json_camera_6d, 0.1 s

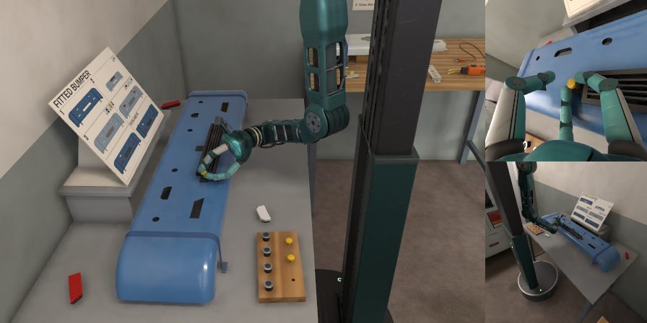R -104 29 1212, -77 63 -6, 22 36 91, 26, tips 0 -29 153, 21 12 154, -9 5 150. Base. Camera 845, -6 -83 -56
{"arm": {"position": [-0.104, 0.029, 1.212], "rotation": [-0.598, -0.686, 0.414, 0.221, 0.356, 0.908], "gripper": 0.026, "thumb": [0.000, -0.029, 0.153], "index": [0.021, 0.012, 0.154], "middle": [-0.009, 0.005, 0.150]}, "base": [0.000, 0.000, 0.000]}

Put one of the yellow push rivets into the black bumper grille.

{"arm": {"position": [-0.106, 0.031, 1.213], "rotation": [-0.613, -0.683, 0.397, 0.286, 0.277, 0.917], "gripper": 0.022, "thumb": [0.000, -0.029, 0.152], "index": [0.018, 0.010, 0.154], "middle": [-0.007, 0.005, 0.149]}, "base": [0.000, 0.000, -0.001]}
